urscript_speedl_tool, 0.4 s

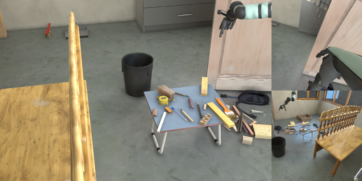R 525 760 1830, -23 97 9, 29 -2 96, 71, tips 15 -12 123, 26 104 125, 5 44 79, -11 40 71, -27 36 66. Base. Camera 1330, -1 55 84, 100 2 0

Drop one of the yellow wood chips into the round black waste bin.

speedl(in_tool([-0.003, -0.014, 0.004, -0.07, 0.09, -0.08]), a=5)
rq_move(92)
set_thumb([0.000, 0.017, 0.002])
set_index([-0.003, -0.028, 0.003])
set_middle([0.000, 0.000, -0.010])
set_ring([0.000, 0.003, -0.009])
set_little([0.000, 0.000, -0.009])
set_base([0.000, 0.000, 0.000])
